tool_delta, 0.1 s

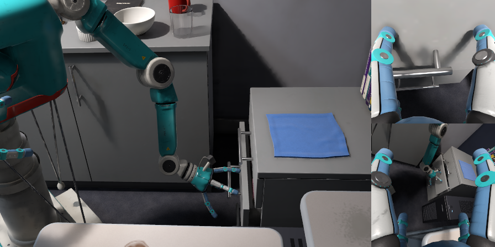R -373 469 616, 44 43 79, 83 13 -54, 126, tips 0 -73 123, 72 0 123, 0 72 123, -72 0 123. L 84 994 966, 87 46 -15, 21 -64 -74, 126, tips 0 73 123, 70 0 125, 0 -91 112, -91 0 112. Camera 1056, -3 60 80, 100 6 0

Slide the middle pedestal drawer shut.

R500500500500500500500 L510507522502502499500t500500500i502500499m500500500r500500500
